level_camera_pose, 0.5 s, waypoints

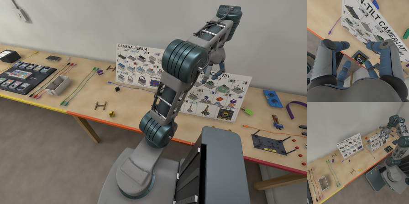R 263 430 535, 0 100 0, 95 0 -32, 70, tips 0 -45 158, 44 0 157, 0 44 158, -45 0 158. Base. Head -74 50. Camera 749, 0 77 64, 100 0 0
R566608384500600500595500468070t500500500i500500500m500500500r500500500 B500500500 E500500

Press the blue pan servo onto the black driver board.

R561607401500600500598500521071m500501500
